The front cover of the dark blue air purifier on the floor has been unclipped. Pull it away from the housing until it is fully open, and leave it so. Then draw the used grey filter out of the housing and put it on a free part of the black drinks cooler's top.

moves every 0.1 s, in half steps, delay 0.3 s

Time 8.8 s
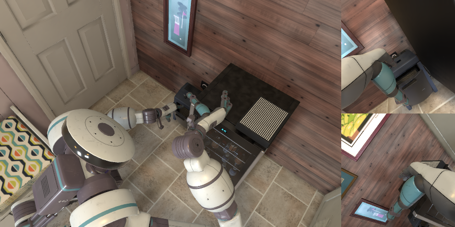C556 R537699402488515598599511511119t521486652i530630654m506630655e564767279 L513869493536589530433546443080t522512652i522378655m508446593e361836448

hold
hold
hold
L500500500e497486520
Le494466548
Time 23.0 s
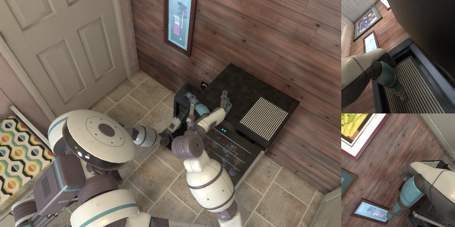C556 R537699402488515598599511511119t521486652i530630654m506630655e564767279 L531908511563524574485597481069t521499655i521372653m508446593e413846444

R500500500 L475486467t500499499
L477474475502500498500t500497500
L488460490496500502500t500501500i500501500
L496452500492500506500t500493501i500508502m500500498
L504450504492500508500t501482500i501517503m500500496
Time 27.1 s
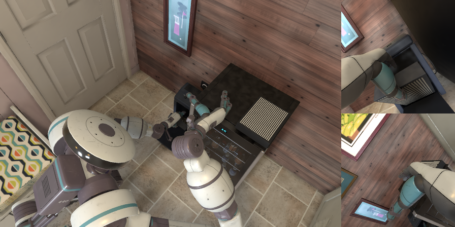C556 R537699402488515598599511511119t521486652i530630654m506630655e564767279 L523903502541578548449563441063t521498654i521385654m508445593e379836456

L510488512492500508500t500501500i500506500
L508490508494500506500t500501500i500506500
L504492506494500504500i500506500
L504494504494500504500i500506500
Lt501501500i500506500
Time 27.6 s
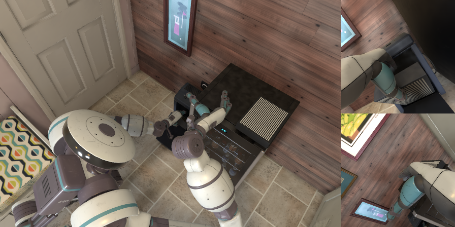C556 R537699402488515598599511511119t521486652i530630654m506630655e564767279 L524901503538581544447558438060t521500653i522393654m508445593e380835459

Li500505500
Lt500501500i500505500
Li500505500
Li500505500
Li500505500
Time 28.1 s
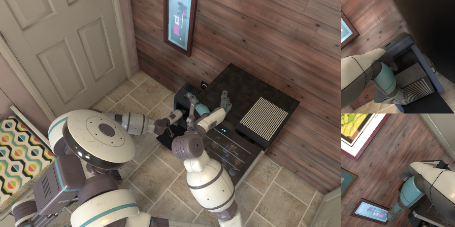C556 R537699402488515598599511511119t521486652i530630654m506630655e564767279 L525901504536583542446555437057t521501653i522402654m508445593e381833460

Lt500501500i500504500
Li500504500
Li500504500
Li500504500
Li500504500
Li500504500
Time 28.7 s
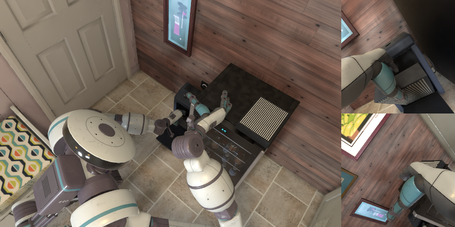C556 R537699402488515598599511511119t521486652i530630654m506630655e564767279 L525901504536583542446555437055t521503653i522409654m508445593e381833460

Li500504500
Li500504500
Li501504500
Li501504500
Li500504500
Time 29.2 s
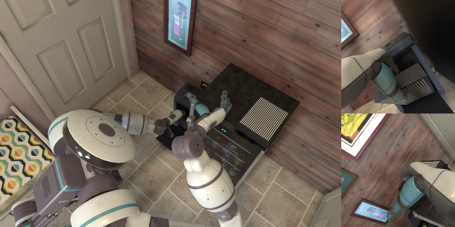C556 R537699402488515598599511511119t521486652i530630654m506630655e564767279 L525901504536583542446555437052t521503653i523416655m508445593e381833460

Li500504500
Li500504500
Li500504500
Li500504500
Li501505500
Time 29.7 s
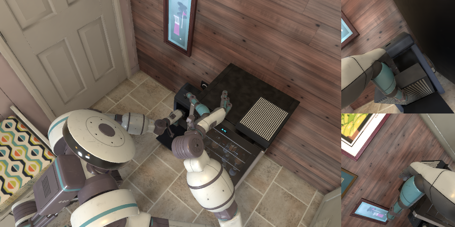C556 R537699402488515598599511511119t521486652i530630654m506630655e564767279 L525901504536583542446556437049t521503653i523422655m508445593e381833460

Li500505500
Li500505500
Li500505500
Li500505500
Li500505500
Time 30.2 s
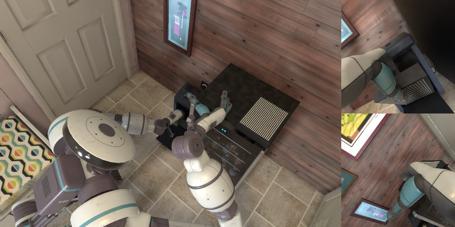C556 R537699402488515598599511511119t521486652i530630654m506630655e564767279 L525901504536583542446556437046t521503653i524429655m508445593e381833460

Lt500495501i501504498m500500499
Lt500486502i502511495m500500496
Lt501476501i504518491
L500498500t501476500i504520490m500500496
L498494498i502521490m500500496
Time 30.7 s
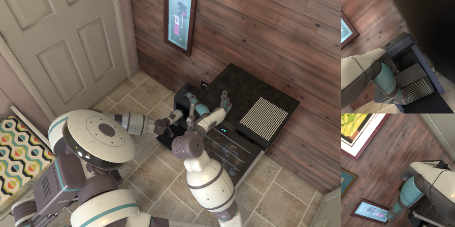C556 R537699402488515598599511511119t521486652i530630654m506630655e564767279 L525901504536583542446555437038t521499654i525436654m508445592e381833460

L496490496t501479500i501522490m500500496
L492482492t502478500i503521490m500500496
L492482492t503478500m500500496
L494486494
Lm500500496
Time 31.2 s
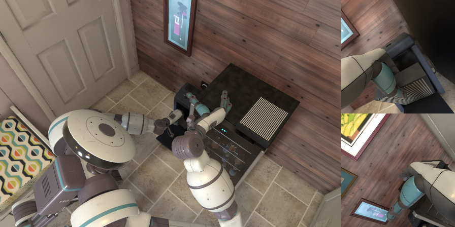C556 R537699402488515598599511511119t521486652i530630654m506630655e564767279 L524899503536583542446555437035t520496654i526437654m508445585e380833461

hold
hold
L494484492m500499498
L487464483e481482515
L479442473498502504500
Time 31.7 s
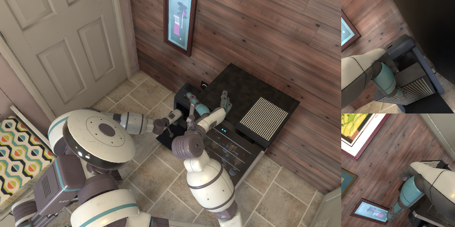C556 R537699402488515598599511511119t521486652i530630654m506630655e564767279 L523898502536583542446555437035t521496654i526437654m508445580e379832461

L475426471494502506500
L475410469490506508500e464442549
L475398471488508510500e468426561
L479386477488512512500e473410571
L483382481490516512500e477402571
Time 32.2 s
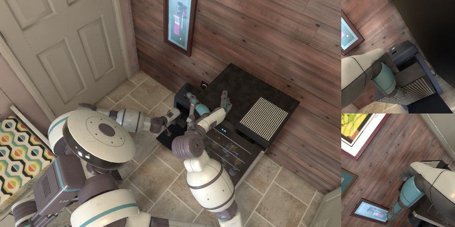C556 R537699402488515598599511511119t521486652i530630654m506630655e564767279 L518884496534586538443551436036t521496654i526437654m508444578e371824468

L488378488492520510500e479394571
L492376492492522508500e481388567
L496374494494524506500e484380563
L498376496494524506500e486376558
L500376500496526506500
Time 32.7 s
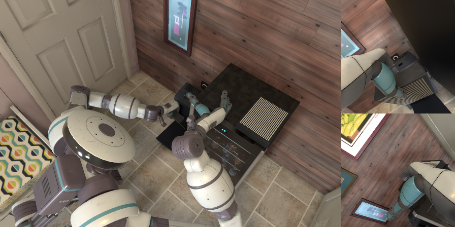C556 R537699402488515598599511511119t521486652i530630654m506630655e564767279 L514855491531591526430541441035t521496654i526437654m508444578e366800485

L500376502496526506500
L502374502496526506500
L504374502496526506500
L508374504496528506500
L510374504496528506500t503478500i504520491
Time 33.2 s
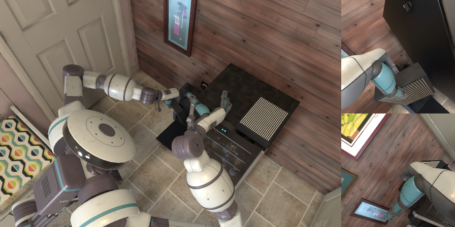C556 R537699402488515598599511511119t521486652i530630654m506630655e564767279 L513825490530594517417535456035t521496654i526437654m508444578e362771496

L510374506496528504500
L512374506496528504500
L514376507498528506500
L518376507498530508500
L518378505498530508500e554524514
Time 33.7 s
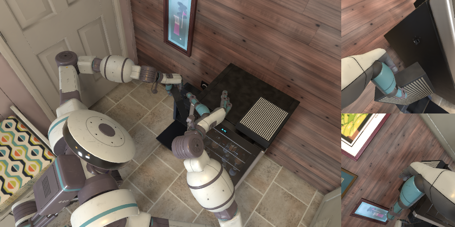C556 R537699402488515598599511511119t521486652i530630654m506630655e564767279 L515795491528596508407529476035t521496654i525436654m508444578e362754499

L520378505498530508500
L522380503498530508500
L528382503500530508500
L530382501500530510500
L534382497502530510500
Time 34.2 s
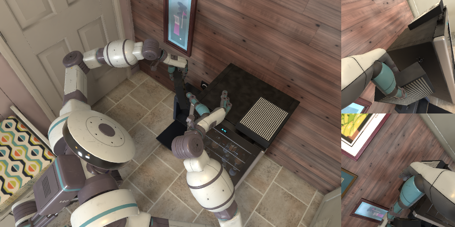C556 R537699402488515598599511511119t521486652i530630654m506630655e564767279 L520765491523597500403523501035t522496654i525436654m508444578e377761502

L538384495502530510500e644476507
L544386494502528512500e644456501
L548388492504528512500
L555392486504528510500
L563398480504526510500
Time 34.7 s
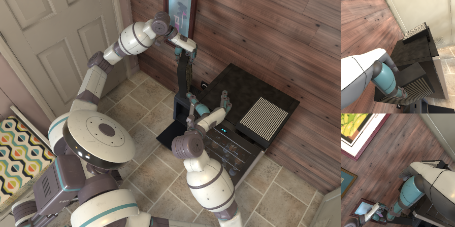C556 R537699402488515598599511511119t521486652i530630654m506630655e564767279 L528736491514599495405515527035t522496654i525436654m508444578e411759505

L569404477506524508500
L577412469506524506500
L581420465504522504500
L590432459502518502500
L596442456502516500500
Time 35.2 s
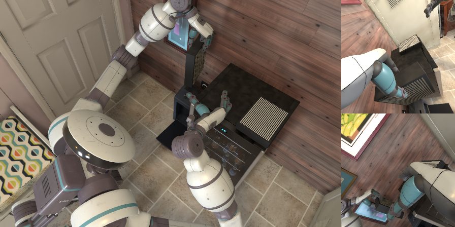C556 R537699402488515598599511511119t521486652i530630654m506630655e564767279 L544711485505600496413506549035t522496654i525436654m508444578e445741498

L600456452502512500500
L600468450502510498500e580442439
L596486452500508498500e564454444
L586504457500506498500
L567526467502504500500
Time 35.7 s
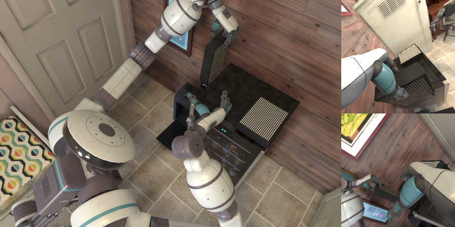C556 R537699402488515598599511511119t521486652i530630654m506630655e564767279 L567697474503600496421504561035t522496654i525436654m508444578e470723483

L549542476504502500500
L531546487504500502500
L516540493504500502500
L508522496
L502508498
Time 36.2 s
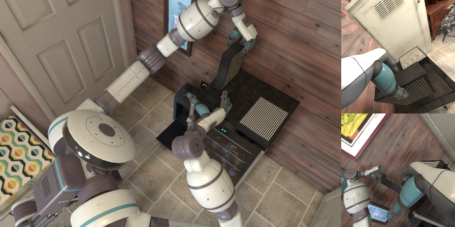C556 R537699402488515598599511511119t521486652i530630654m506630655e564767278 L582703465502600498424503565035t522496654i525436654m508444578e480721474

hold
Lt501479500i504520491
hold
L500506500
L500518500500500498500
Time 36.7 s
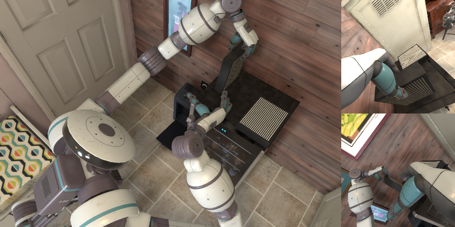C556 R537699402488515598599511511119t521486652i530630654m506630655e564767278 L583706465501600499424502565035t522496654i525436654m508444578e480723474

L500528502
L498532502498500498500
L498528500498500498500
L498522498
L500516500
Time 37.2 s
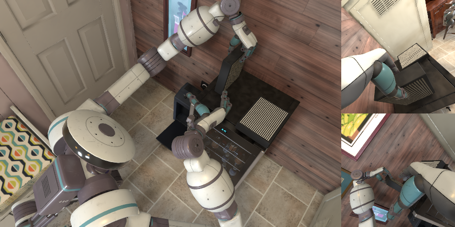C556 R537699402488515598599511511119t521486652i530630654m506630655e564767278 L583711465503600498424503565035t521496654i525436654m508444578e479728476

L500514500
L500512500
hold
hold
hold
